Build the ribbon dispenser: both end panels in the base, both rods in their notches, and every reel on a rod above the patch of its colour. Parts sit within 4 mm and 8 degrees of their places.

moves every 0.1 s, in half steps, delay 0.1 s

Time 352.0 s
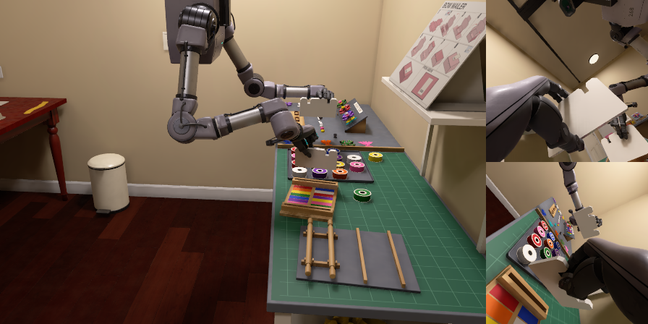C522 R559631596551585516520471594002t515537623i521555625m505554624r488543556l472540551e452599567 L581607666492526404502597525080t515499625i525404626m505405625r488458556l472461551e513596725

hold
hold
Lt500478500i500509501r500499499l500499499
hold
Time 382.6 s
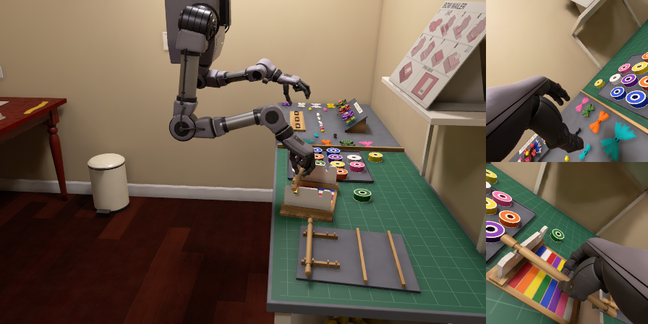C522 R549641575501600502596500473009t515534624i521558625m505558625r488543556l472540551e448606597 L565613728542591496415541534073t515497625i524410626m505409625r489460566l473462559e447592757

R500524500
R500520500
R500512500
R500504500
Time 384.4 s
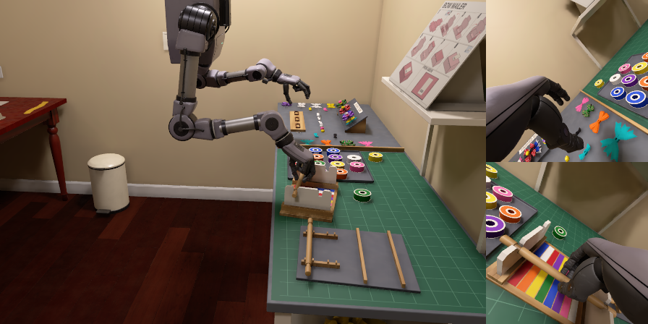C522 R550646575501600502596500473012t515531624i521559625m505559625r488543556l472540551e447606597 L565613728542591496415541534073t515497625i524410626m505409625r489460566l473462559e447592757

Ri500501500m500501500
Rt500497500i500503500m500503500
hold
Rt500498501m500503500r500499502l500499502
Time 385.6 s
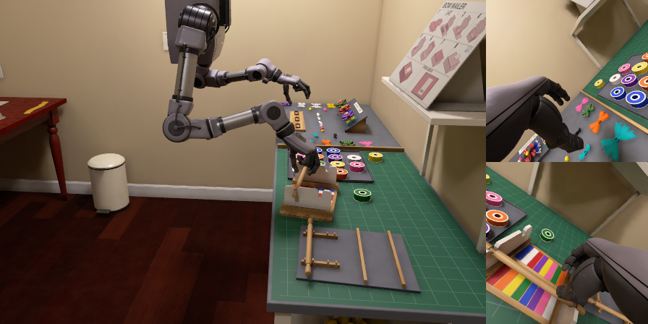C522 R549633561501600501597500475029t515525624i522569625m505569625r489540566l473537559e446602577 L565613728542591496415541534073t515497625i524410626m505409625r489460566l473462559e447592757

R494494382500496500500
R493500384500496500500
R494504382500496500500
R495510384
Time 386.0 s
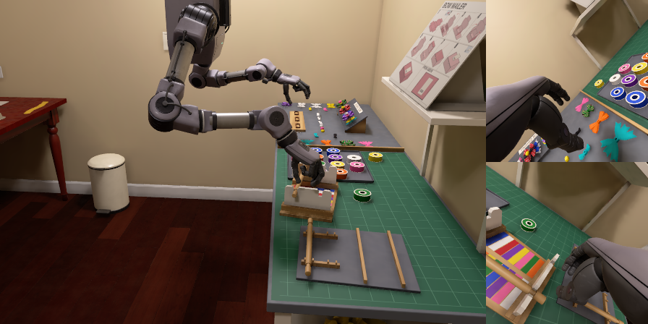C522 R548632537500600502597500478029t515525624i522569625m505569625r489540566l473538559e442579543 L565613728542591496415541534073t515497625i524410626m505409625r489460566l473462559e447592757

R494516382500496498500
R495524384
R495526386498496500500
R495534390
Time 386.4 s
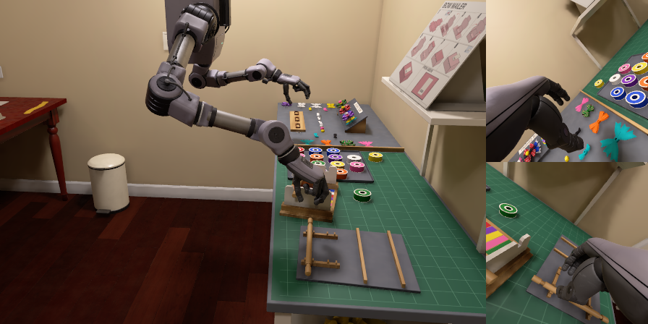C522 R546636512501600502598500480029t515525624i522569625m505569625r489540566l473538559e445563530 L565613728542591496415541534073t515497625i524410626m505409625r489460566l473462559e447592757

R494542398498498500500
R496552426500498500500
R498558464
R501548494
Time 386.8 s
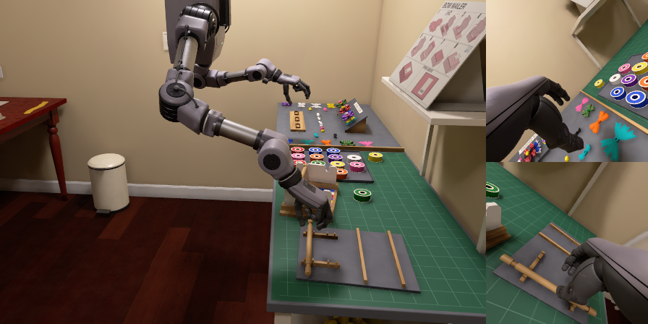C522 R545645494501600502598500482029t515525624i522569625m505569625r489540566l473538559e453568532 L565613728542591496415541533073t515497625i524410626m505409625r489460566l473462559e447592757

R500526504
hold
hold
hold
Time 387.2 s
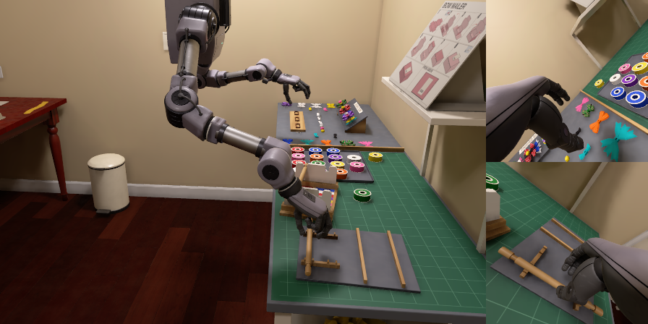C522 R546650494500600502598500482029t515525624i522569625m505569625r489540566l473538559e456574535 L565613728542591496415541533073t515497625i524410626m505409625r489460566l473462559e447592757

R500520500t500502500i500498500m500497500
R498538500t501505499m500497499
R498546502500498500500t500502500i500499500m500499500
R500538502t500504500i500497500m500497500
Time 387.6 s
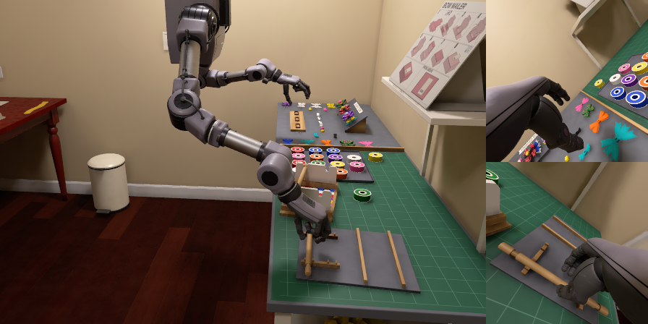C522 R545655494500600502598500482024t515528624i522567625m505567625r489540566l473538559e458576537 L565613728542591497415541534073t515497625i524410626m505409625r489460566l473462559e447592757

R500524500i500496500m500496500
Rt500504500i500496500m500495500
Rt500504500i500496500m500495500
Rt500504500i500496500m500495500
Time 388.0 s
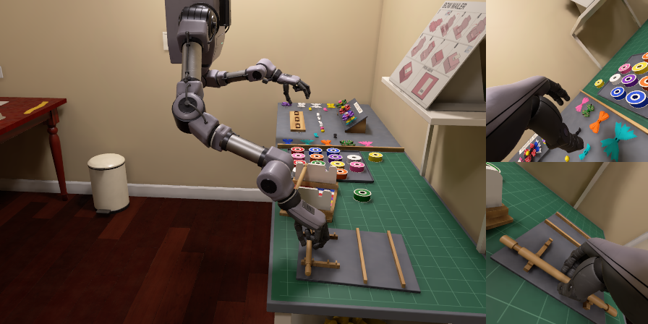C522 R545659494500600502599500483018t515531624i522564625m505563625r489540566l473538559e461579540 L565613728542591497415541534073t515497625i524410626m505409625r489460566l473462559e447592757

R500500500t500504500i500495500m500495500
Rt500499500i500495500m500499500
Ri500497500m500501500
Rt501510497i500497499m500496498r500500499l500500499
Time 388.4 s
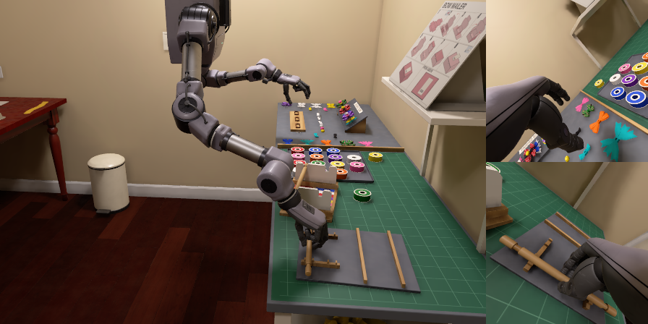C522 R546659494500600502599500483012t515532625i521559626m505559626r489540566l473538559e461579540 L565613728542591496415541533073t515497625i524410626m505409625r489460566l473462559e447592757

Rt502519494i500494497m500491496r500500497l500500497
Rt502524492i499491496m500489495
R500486498t502521492i499490496r500500497l500500497
R500458498r500500497l500500498
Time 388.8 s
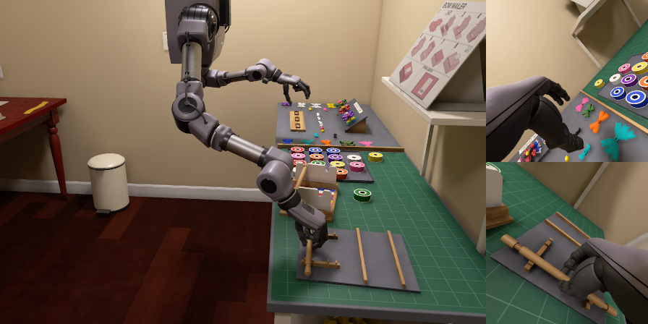C522 R545659494500600502599500483009t515535624i522559625m505559625r489540563l473538557e461579540 L565613728542591496415541534073t515497625i524410626m505409625r489460566l473462559e447592757

R503430506m500489495l500500498
R506414521500502500500r500500497l500500498
R514416549
R523430574500502500500r500501497l500501498
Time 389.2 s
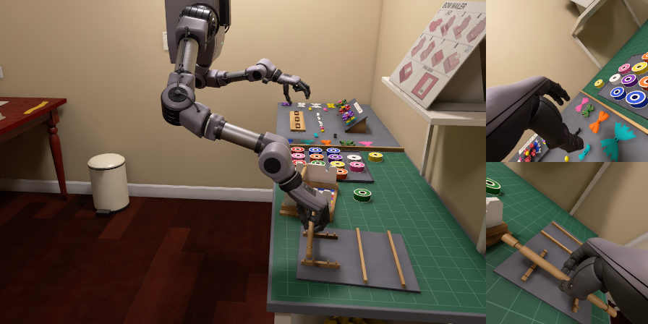C522 R546644496500600501598500482009t515535624i522559625m505559625r489540559l473538554e454571534 L565613728542591496415541534073t515497625i524410626m505409625r489460566l473462559e447592757

R526442590502504500500
R529450591
R529452593502504500500r500501499l500501499
R529456597500504500500
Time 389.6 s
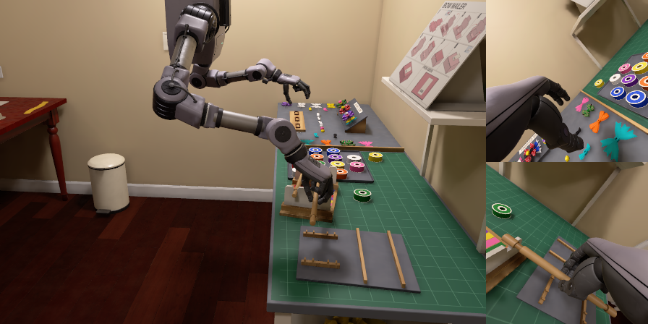C522 R552632514500600501598500480009t515535624i522559625m505559625r488541557l473538552e449566531 L565613728542591496415541534073t515497625i524410626m505409625r489460566l473462559e447592757

R530468599500504500500
R532476603502504500500r500501499l500501499
R534488607502506500500
R532500605
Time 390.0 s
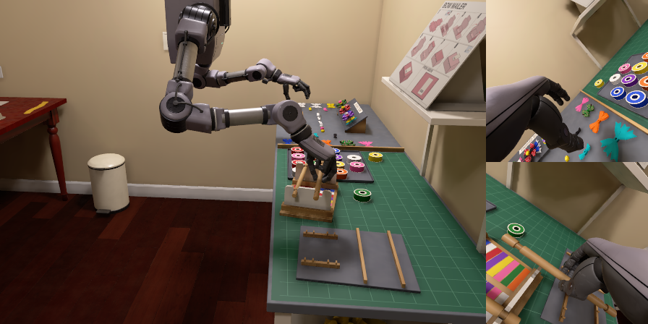C522 R558626535501600501597500477009t515535624i522559625m505559625r488542556l472540551e451579541 L565613728542591497415541533073t515497625i524410626m505409625r489460566l473462559e447593757

R532510605500504500500
R532518605500504500500
R532524599500504500500
R529528597500504500500
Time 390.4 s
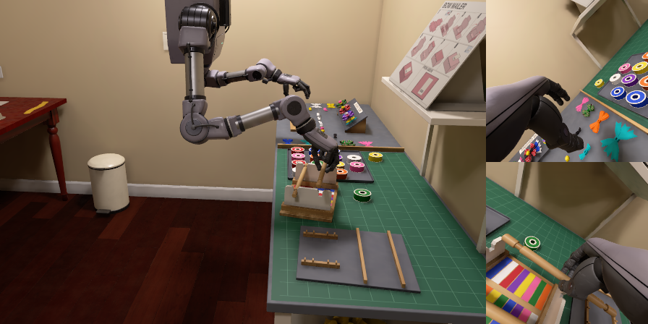C522 R564627554501600501596499474009t515535624i522559625m505559625r488542556l472540551e461600568 L565613728542591497415541533073t515497625i524410626m505409625r489460566l473462559e447593756

R523534576
R513544543
R503538512
R498522498
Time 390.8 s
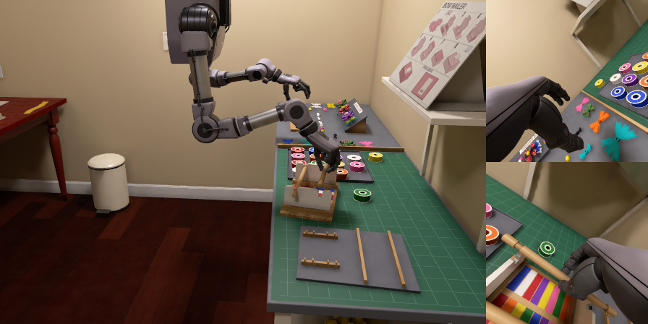C522 R569636569501600501596500472009t515535624i522559625m505559625r488542556l472540551e468606592 L565613729542591497415541534073t515497625i524410626m505409625r489460566l473462559e447592757

hold
hold
hold
R500514500500498500500
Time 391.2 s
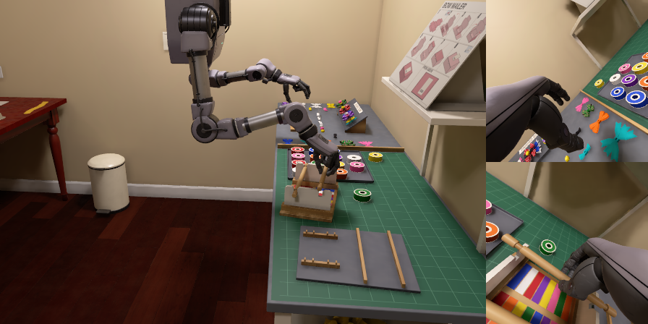C522 R568637569501600501596500472009t515535624i522559625m505559625r488542556l472540551e467607592 L565613728542591496415541534073t515497625i524410626m505409625r489460566l473462559e447592757

R500528500500496502500
R500534500
R500528500
R500526500
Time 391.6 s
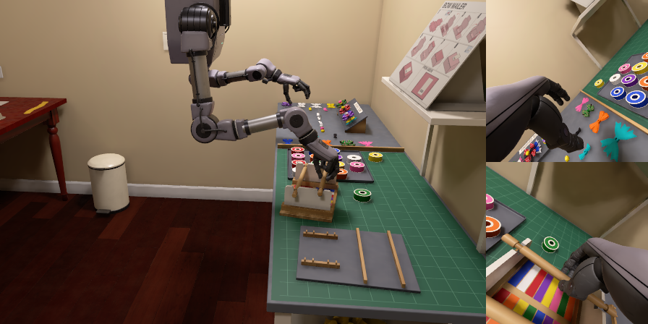C522 R568642569500600501596500474009t515535624i522559625m505559625r488542556l472540551e467607592 L565613728542591496415541534073t515497625i524410626m505409625r489460566l473462559e447592757

R500520500
R500512500
hold
hold
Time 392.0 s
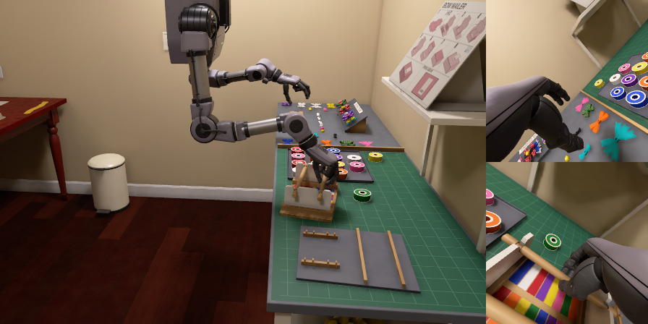C522 R568646569500600501596500474009t515535624i522559625m505559625r488542556l472540551e467607593 L565613728542591496415541534073t515497625i524410626m505409625r489460566l473462559e447592757

Rt501510497i500494498m500494497
R500500500t500501500i500499500m500499500
Rt500499500i500501500m500501500
Ri500501500
Rt500500499i500501500m500501500
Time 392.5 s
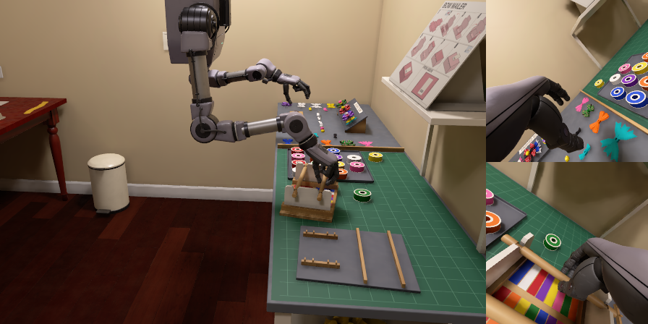C522 R568646569500600501596500474012t515533624i522560625m505560626r488542556l472540551e467607593 L565613728542591496415541534073t515497625i524410626m505409625r489460566l473462559e447592757

Ri500501500m500501500
Rt500497500i500503500m500504500
Rt500497500m500503500
Rt500498500r500499502l500499501
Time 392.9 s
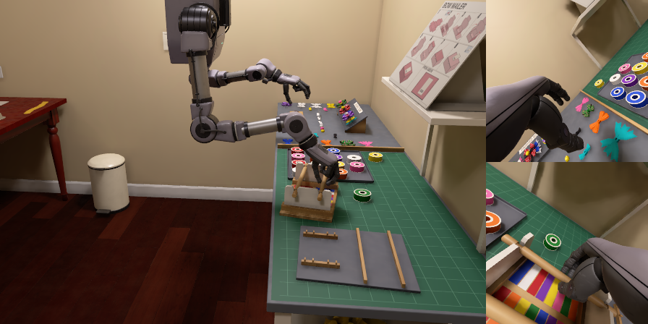C522 R568646569500600501596500474016t515531624i522563625m505563626r488542556l472540551e467607593 L565613728542591496415541534073t515497625i524410626m505409625r489460566l473462559e447592757

Rt500499500r500499505l500499504
R500484500t500497501i500503500m500503500r500499505l500499504 L500502498502506500500
R500456500t500494501i501505500m500505500r500499506l500499505 L498506496506514501500
R492432503499494494500t500495500r500499505l500499504 L495508494512524501500
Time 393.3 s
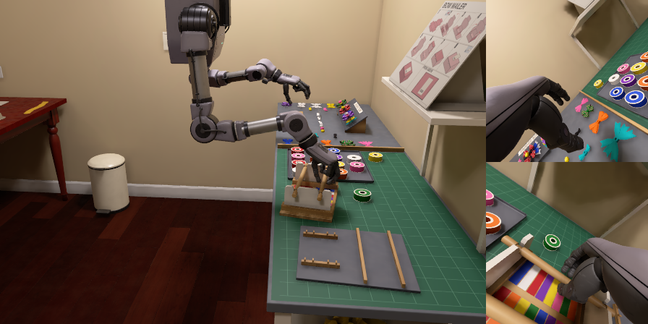C522 R568644569500600501596500474022t515528624i522565625m505565626r488541561l473539555e467607593 L565613728542591496416540536073t515497625i524410626m505409625r489460566l473462559e447592757

R479422506496486484500i500503500r500499504l500499504 L495510493514532502500
R465430508492478479500 L491512489516536502500
R459442511491474475500r500500501 L487514489516538502500
R459450511491472473500 L486516487514538500500
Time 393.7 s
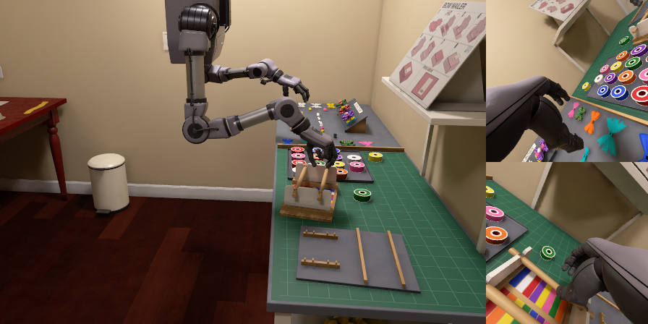C522 R564629570511599498598489485029t515524624i522569625m505569626r489540565l473538559e460606589 L564616726540592497426534558073t515497625i524410626m505409625r489460566l473462559e450588765

R457452509491472473500 L485516490512538501500
R459454509491474475500 L481518490512538501500
R461454509491474475500 L479518488512538501500
R465460508493476477500 L477520489510538501500
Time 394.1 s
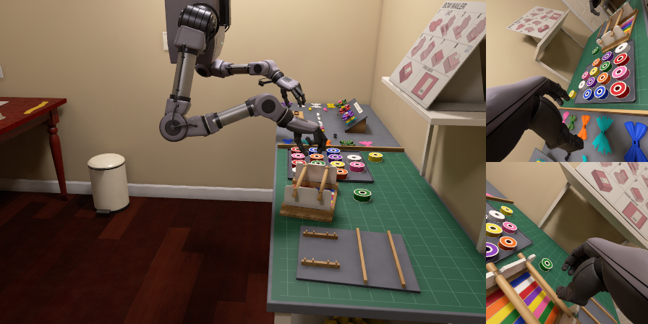C522 R556619572530595495595470505029t515525624i522569625m505569626r489540566l473538559e443602580 L560619724539592495445528579073t515497625i524410626m505409625r489460566l473462559e453581774

R471468507496480480500 L473522489510540501500
R483480506499488488500 L469522492510540499500
R494492505499494494500 L467524492510540499500
R500498500 L465524494510538499500
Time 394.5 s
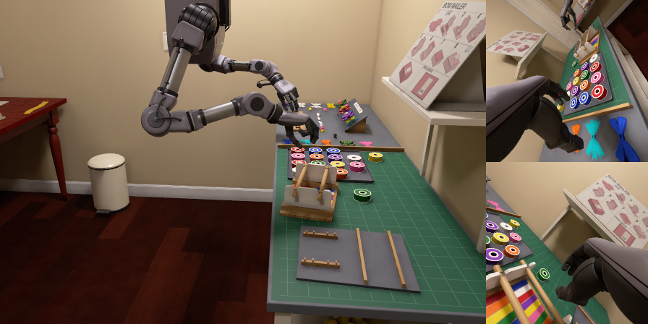C522 R552613574542591496590460517029t515524624i522569625m505569626r489540566l473538559e431593568 L554624722538592491469522593073t515497625i524410626m505409625r489460566l473462559e456576780

L463526494510538497500
L461526496510540497500
L460526499510540497500
L460524503508538497500
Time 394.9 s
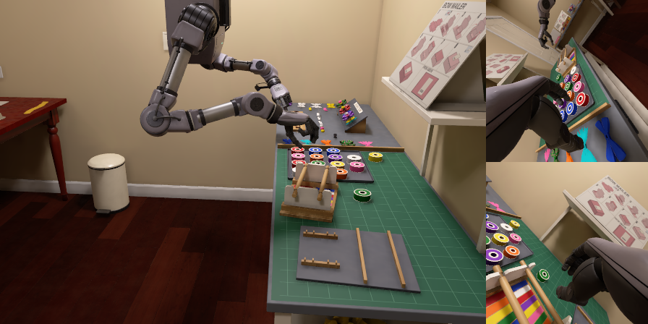C522 R552613574542591496590459518029t515524624i522569625m505569626r489540566l473538559e430593567 L546629720537592488497515599073t515497625i524410626m505409625r489460566l473462559e457574782

L456524503508538497500
L458522505508538497500
L456522505508540497500
L457522509508540497500
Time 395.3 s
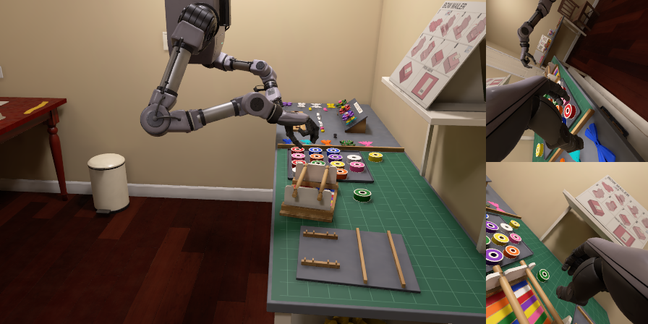C522 R552613574542591496590459518029t515524624i522569625m505569626r489540566l473538559e430593567 L537634721535592483524509597073t515497625i524410626m505409625r489460566l473462559e457572783

L457520511508540497500
L457518511506540497500
L457516513506540497500
L457514515504540498500
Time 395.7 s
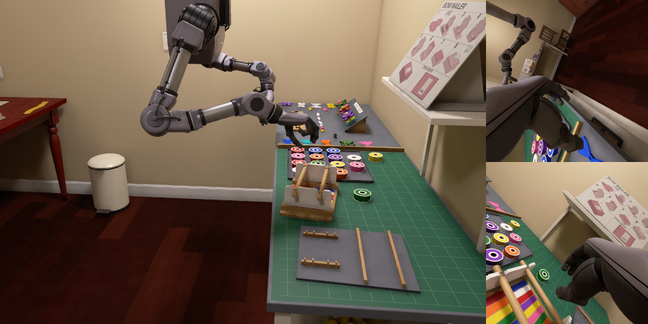C522 R552613574542591496590459518029t515524624i522569625m505569626r489540566l473538559e430593567 L528638723532592477551504586073t515497625i524410626m505409625r489460566l473462559e456572783

L458514517504540498500
L458512519504540498500
L460510519504540500500
L458508521502540500500
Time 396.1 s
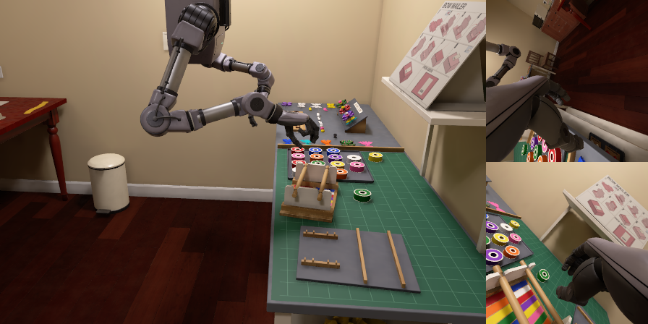C522 R552613574542591496590459518029t515524624i522569625m505569626r489540566l473538559e430593567 L519641726527592471573500568073t515497625i524410626m505409625r489460566l473462559e456571783

L460508523500540500500
L464506522500534502500
L472504517500526502500
R500500500 L481502510500518502500
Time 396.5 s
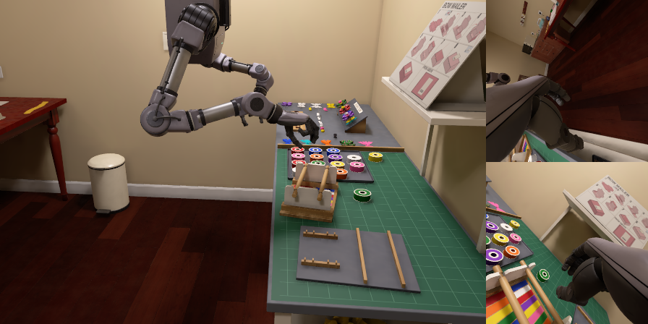C522 R552613574542591496590459518029t515524624i522569625m505569626r489540566l473538559e430593567 L511642730518592465588500547073t515497625i524410626m505409625r489460566l473462559e455571783

hold
hold
hold
B500500498
B501500493
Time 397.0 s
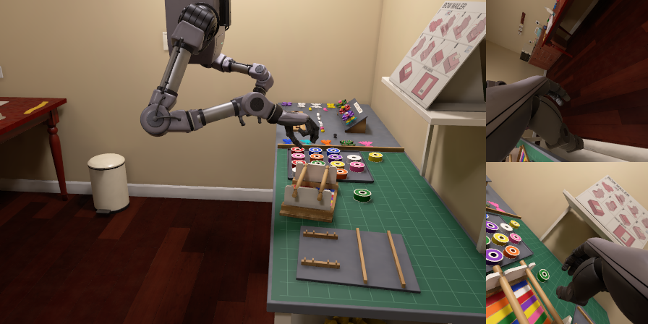C522 R552613574542591496590459518029t515524624i522569625m505569626r489540566l473538559e430593567 L510642731516592464591500542073t515497625i524410626m505409625r489460566l473462559e455572783

B501501485
B502501476
B502502468
B503502461
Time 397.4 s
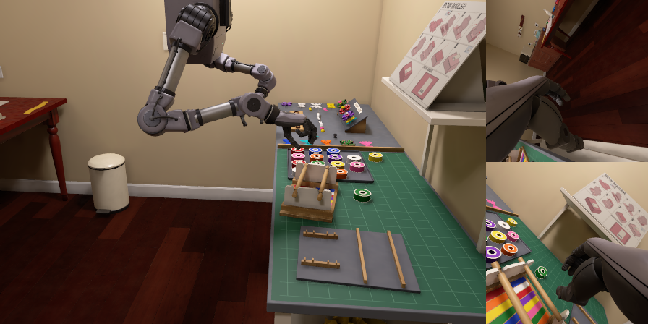C522 R549613570542591495590459514029t515525624i522569625m505569626r489540566l473538559e427593568 L513642729515592464592500538073t515497625i524410626m505409625r489460566l473462559e460572783

B504503454
B505503446
B505503439
B505504434
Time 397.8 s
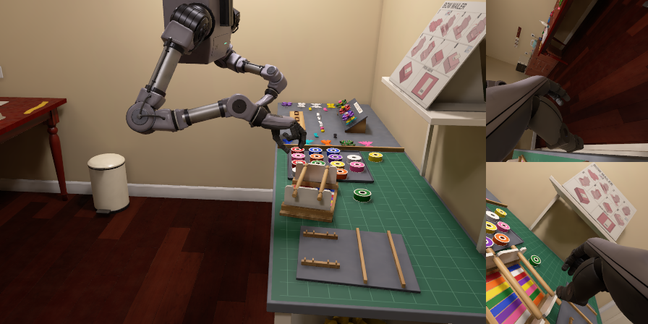C522 R538613560541591489591459502029t515524624i522569625m505569626r489540566l473538559e417592573 L523642722510592462597500526073t515497625i524410626m505409625r489460566l473462559e478572782

B505504428
B506504424
B507504421
B507505417
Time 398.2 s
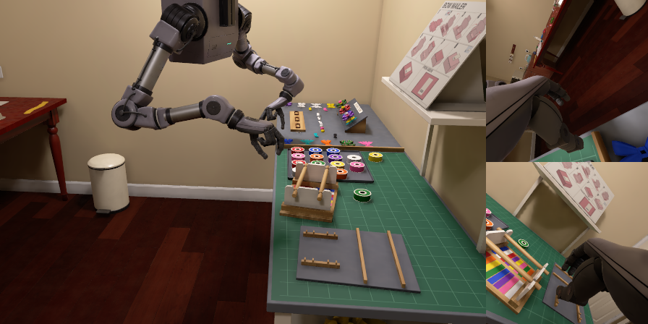C522 R518613547538591482590459484029t515524624i522569625m505569626r489540566l473538559e402592584 L536642709502592461600501506073t515497625i524410626m505409625r489460566l473462559e504572777

B507505414
B507505411
B507504412
B507504411
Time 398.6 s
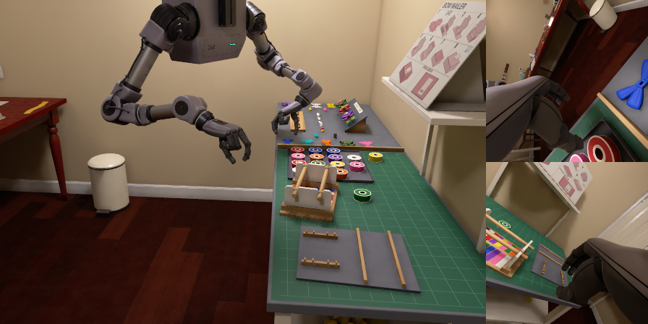C522 R493613537532591473583459463029t515524624i522569625m505569626r489540566l473538559e389592601 L549642690492592462598501482073t515497625i524410626m505409625r489460566l473462559e534572763

B507504414
B507505415
B507505416
B506505421
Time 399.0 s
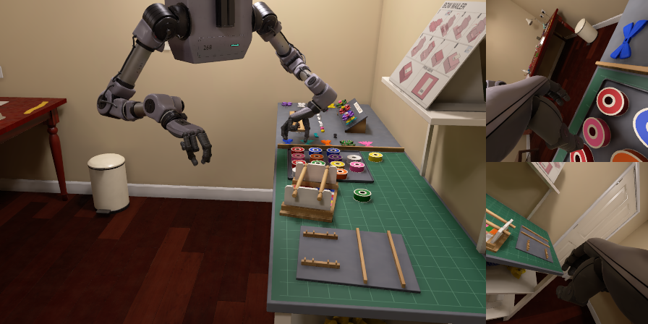C522 R467613533526591467573459445029t515524624i522569625m505569626r489540566l473538559e379592621 L556642670484592464592501461073t515497625i524410626m505409625r489460566l473462559e560572742

B506504426
B506503431
B506503435
B505503440
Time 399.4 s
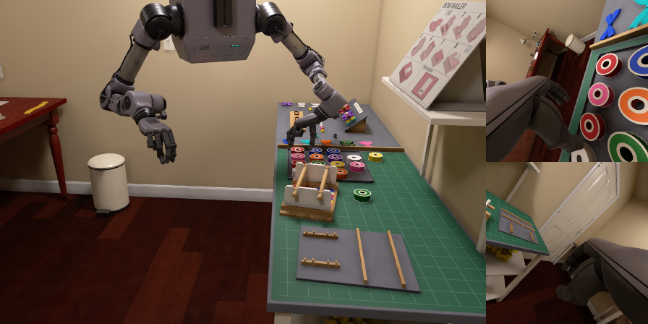C522 R442613536518591462559459430029t515524624i522569625m505569626r489540566l473538559e376592640 L559642649477592469581501441073t515497625i524410626m505409625r489460566l473462559e578572719

B504503448
B503503454
B503502462
B502502470
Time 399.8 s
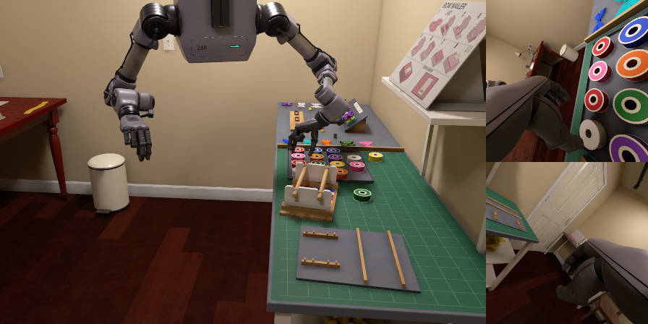C522 R422613541510591459546459421029t515524624i522569625m505569626r489540566l473538559e376592654 L557642632471592474569501428073t515497625i524410626m505409625r489460566l473462559e588572700

B502501478
B501501487
hold
hold
